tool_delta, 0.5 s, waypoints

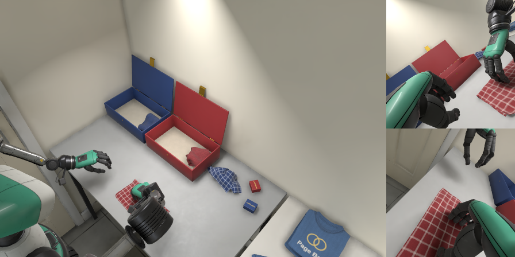R -242 1182 671, -2 100 2, -69 -3 73, 60, tips 15 9 124, 21 84 125, 4 84 125, -13 85 121, -28 87 109. L -405 1099 796, 52 84 16, -78 54 -31, 20, tips 15 -29 124, 21 -64 126, 4 -65 125, -13 -65 122, -28 -66 109. Base. Camera 1205, -1 73 69, 100 1 0

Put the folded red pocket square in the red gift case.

R500500508500500499500t500500500i500500500m500500500r500500500l500500500 L500500499500500500501t500500501i500500500m500500499r500500500l500500500 B500500500
